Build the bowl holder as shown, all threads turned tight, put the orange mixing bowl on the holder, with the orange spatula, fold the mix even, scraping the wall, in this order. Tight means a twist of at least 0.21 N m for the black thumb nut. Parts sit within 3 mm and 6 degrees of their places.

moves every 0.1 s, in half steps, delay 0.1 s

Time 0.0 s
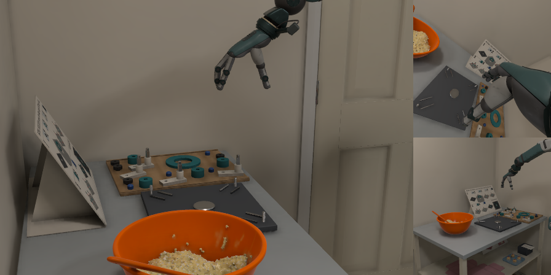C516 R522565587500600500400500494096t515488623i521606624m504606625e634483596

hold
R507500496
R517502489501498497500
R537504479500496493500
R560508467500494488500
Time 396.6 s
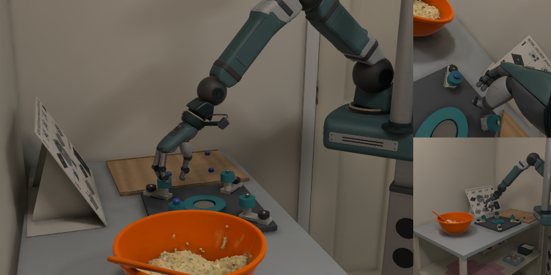C516 R478621577501600500408501462025t515527624i524567625m507567626e563509615

R486500617502522499500m500499500
R487500619502522499500
R486500617500522500500t500501500
R486500617500522500500
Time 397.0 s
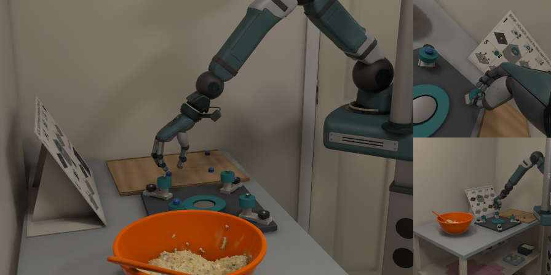C516 R476621600502600500403502477024t515527624i524566625m507566626e563506625

R486500617500522500500i500499500
R487500619502522499500
R488502616502520499500
R487506612500520500500
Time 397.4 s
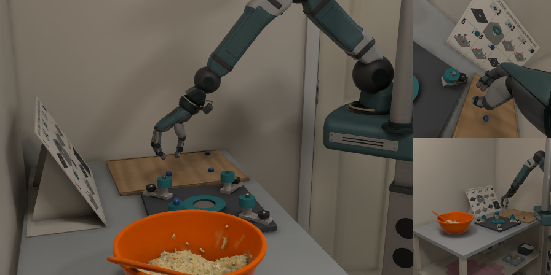C516 R473621624502600500400502493023t515528624i524565625m507566626e562505634

R489518599501518502500m500499500
R491530584501514502500
R494544565502510499500
R496556550500508500500
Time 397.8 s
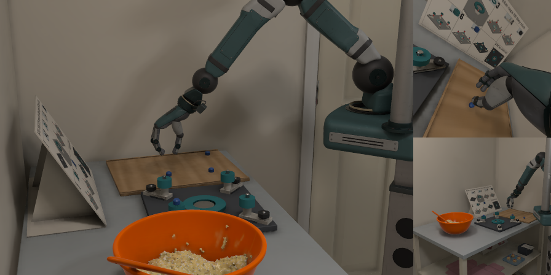C516 R471626642502600500400502505023t515528624i524565625m507565626e559507642

R496554535500506500500
R499540524500504500500
R500522514
hold
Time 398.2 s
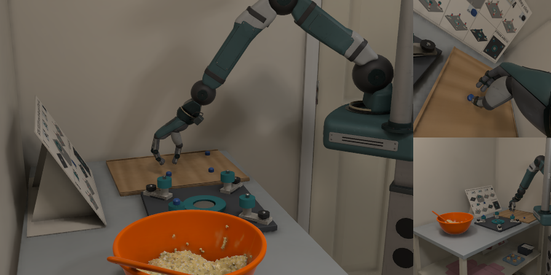C516 R470636649502600500400502508023t515528624i524565625m507565626e554514645

hold
R501500502
hold
R500500500
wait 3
R500510500
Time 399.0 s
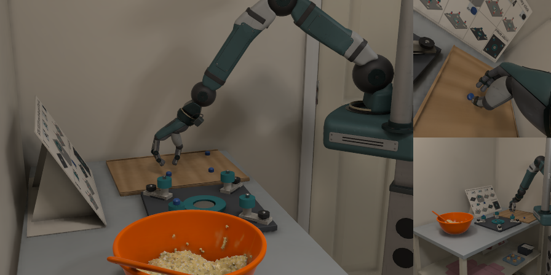C516 R470636649502600500400502509023t515528624i524565625m507565626e553514646

R500522500
R500532500
R500534500
R500528500
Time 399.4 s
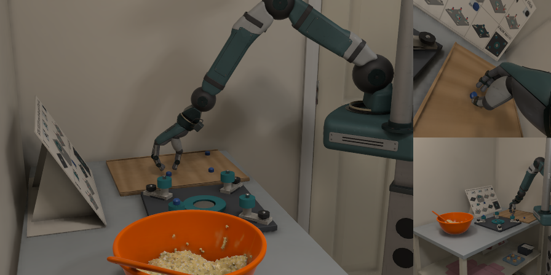C516 R470641649502600500400502509023t515528624i524565625m507565626e551517646

R500520500
R501510502
R501504502
hold
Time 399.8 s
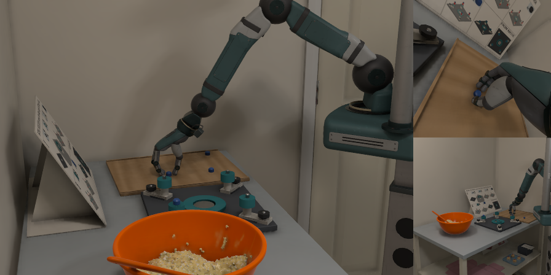C516 R470645649502600500400502509023t515528624i524565625m507565626e549520646

hold
Rt500505500i500495500m500494500
hold
Ri500495500m500494500
Rt500504500i500495500m500494500
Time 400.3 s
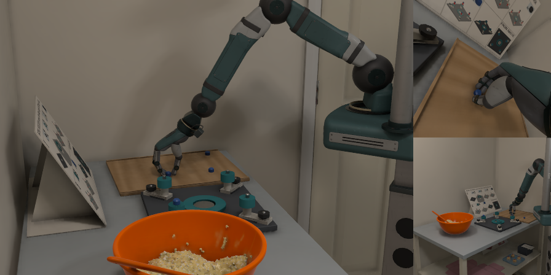C516 R470645649502600500400502509014t516532624i524561625m507560626e549520646

Rt499499500i500495500m500499500
Rt500501500i500499500m500498499
Rt500505498i499499499m499498498
Ri499500499
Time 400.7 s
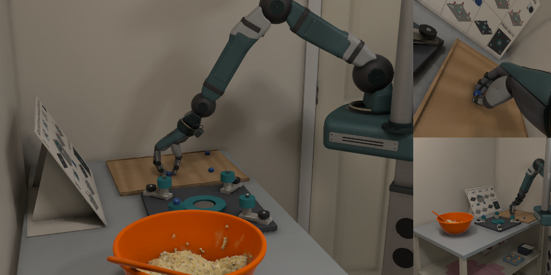C516 R470645649502600500400502509013t515531625i524559626m507558625e549520646

Rt501507498i499498499m500497499
Rt500505499
hold
hold
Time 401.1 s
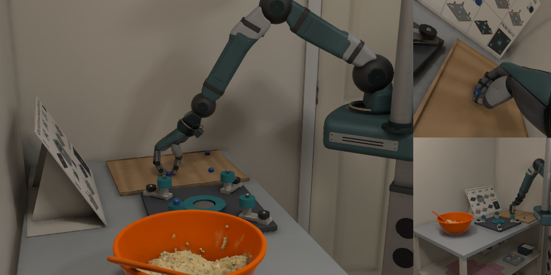C516 R470645649502600500400502509012t515532624i524559625m507558625e549520646

R500490496
R500476493
R500456486500498500500
R501440478500496500500
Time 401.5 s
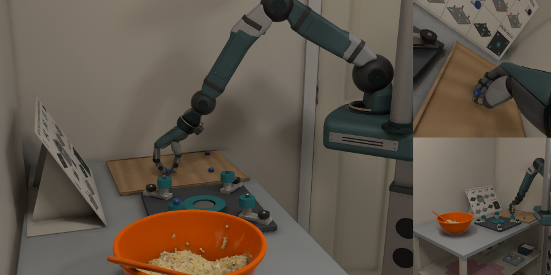C516 R470642648502600500400502508012t515532624i524559625m507558625e550518646

R501434468500494500500
R501436460500492500500
R499448446500490500500
R500462432500488500500
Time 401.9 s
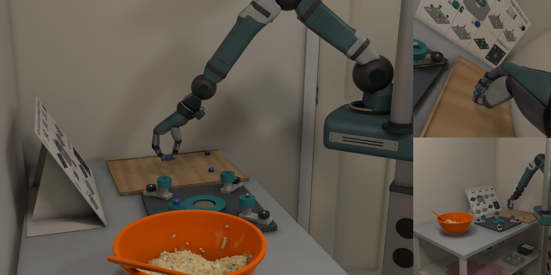C516 R470628641501600500400501503012t515532624i524559625m507558625e556510643

R499476416500484500500
R500488401500482500500
R499494392500480500500
R500498391500480500500
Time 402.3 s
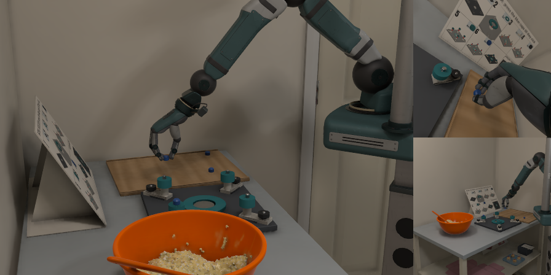C516 R470624623501600500400501492012t515532624i524559625m507558625e559508636

R501500400500482500500
R501500415500486500500
R501500438500490500500
R501500460500494500500
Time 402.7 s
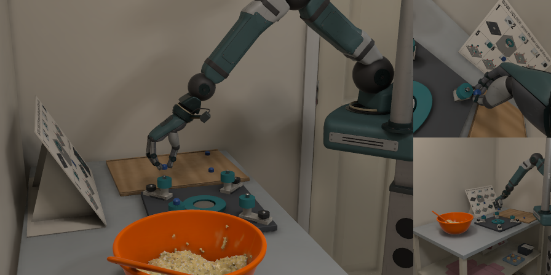C516 R470624605501600501402502479012t515532624i524559625m507558625e559509628

R502500480
hold
R501500497500500500500
hold
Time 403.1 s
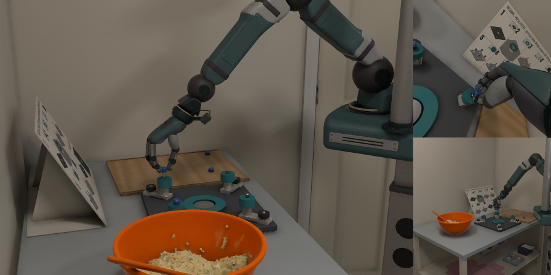C516 R470624601502600500403502477012t515532624i524559625m507558625e558510626

hold
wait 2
R500504500
R503510501
R503516501
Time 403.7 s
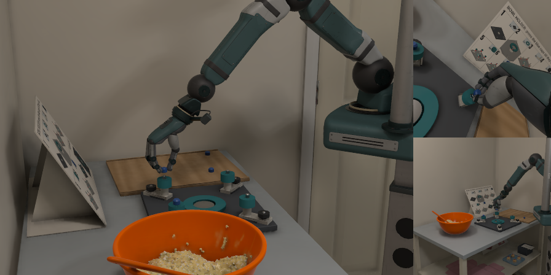C516 R470624601502600500403502477012t515532624i524559625m507558625e558510625

R500516500
R500514500
R500512500
hold
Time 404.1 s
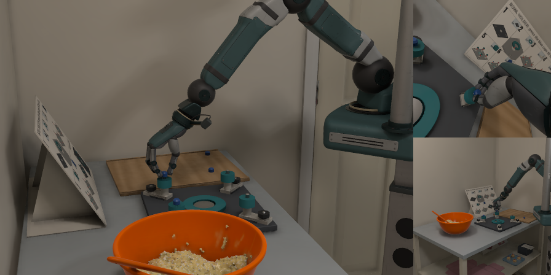C516 R470627601502600500403502477012t515532624i524559625m507558625e557512625

R500502500
hold
hold
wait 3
Rt500502500i500499500m500499500
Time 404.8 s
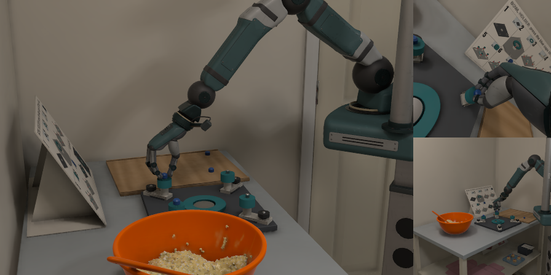C516 R470628601502600500403502477012t515532624i524559625m507558625e556512625

Rt501500500i500499500m500499500
Rt500498500i500502500m500502500
Rt500496500i500505500m500504500
Rt500493500i500508500m500510500
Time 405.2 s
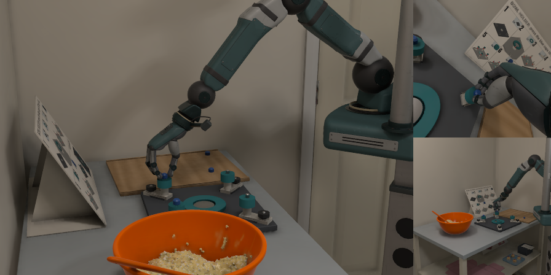C516 R470628601502600500403502477014t515530625i524560625m507559626e556512625

Rt500495500m500509499
Rt500498500m500506500
Rt500501500i500501500m500501500
R500494500
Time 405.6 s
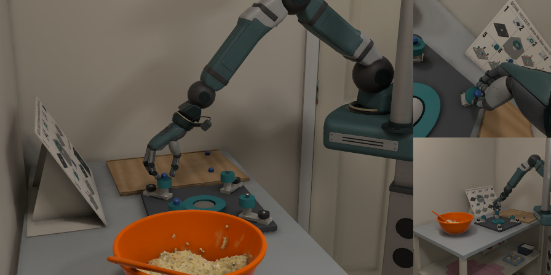C516 R470628601502600500403502477028t515525625i524567625m507568625e557512625

R500482500
R494476499
R483480496501500497500
R473490495501500494500
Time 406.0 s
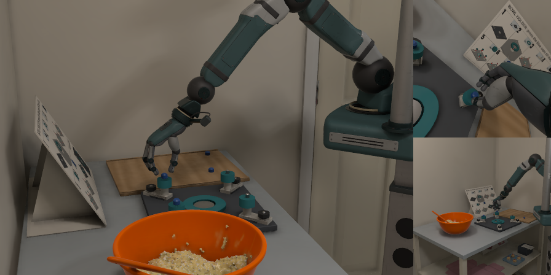C516 R469625601502600500403502477026t515526625i524567625m507567626e558511625

R473500495501500494500
R482508497
R492516498
R497520499500500500500
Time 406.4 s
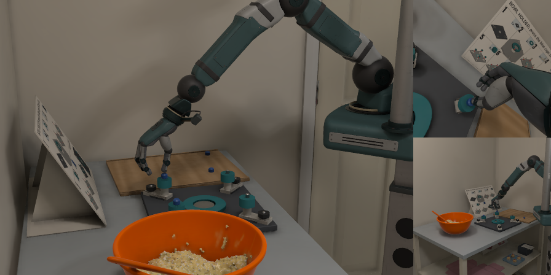C516 R465625600505600501403505477026t515526625i524567625m507567626e555514625

R500520500
R501522502
hold
R501520502
Rt500502500
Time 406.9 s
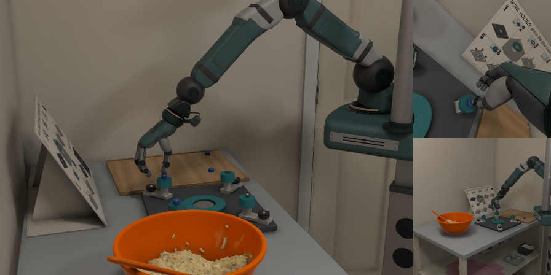C516 R465626600505600501403505477027t515525624i524567625m507567626e554515624

R501514502
R501500502
R508492502499500503500
R520486506499500506500
R529490508499500506500
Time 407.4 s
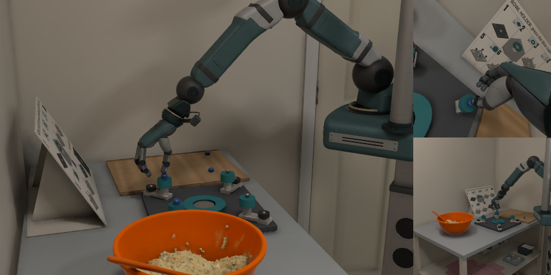C516 R465626600505600501403506477025t515527624i524567625m507567626e555514625

R529506508499500506500t500499500
R517520504
R508524502
R503518501
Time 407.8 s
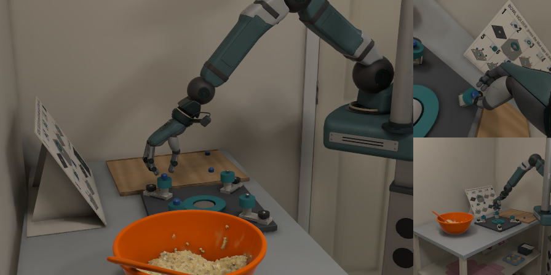C516 R470626601502600500403502477026t515527624i524567625m507567626e557511625

R500510500
hold
hold
hold
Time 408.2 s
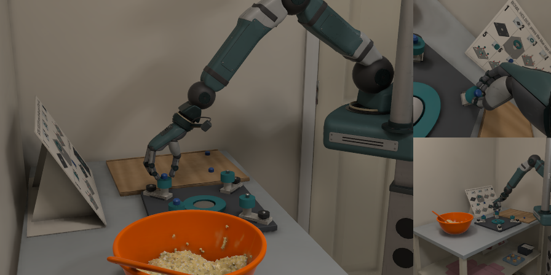C516 R470629601502600500403502477026t515526624i524567625m507567626e556512625

Rt500505500i500495500m499494500
hold
Rt500505500i500495500m500494500
Rt500504500i500494500m500494500
Rt500504500i500494500m500494500
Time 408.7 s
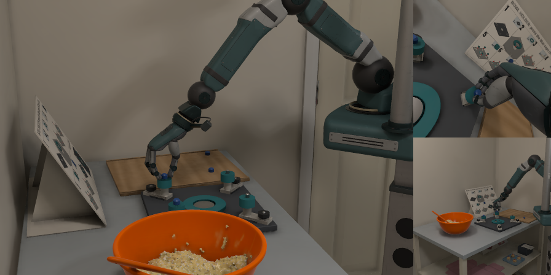C516 R470629601502600500403502477016t515531624i524562626m506561626e556512625

Rt500499500i500494500m500494500
Rt500501499i500498499m500498499
Rt501507498i499498499m500497498
Rt501512497i499496498m500496497
Rt501514496i499495498m500494497
Ri499494498
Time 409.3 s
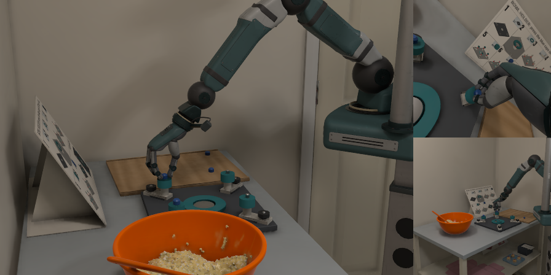C516 R470629601502600500403502477011t515533624i524558625m507558626e556512625

R500498500
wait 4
R500496500
hold
hold
R500492500
R500488500
hold
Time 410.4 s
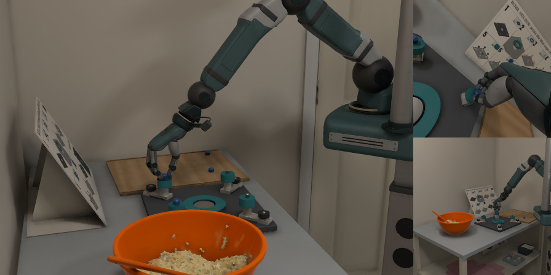C516 R470628601502600500403502477010t515533624i524558625m507558626e556512625

hold
Rt500505499i499498499
Rm499496498
Rt500502500i500499500
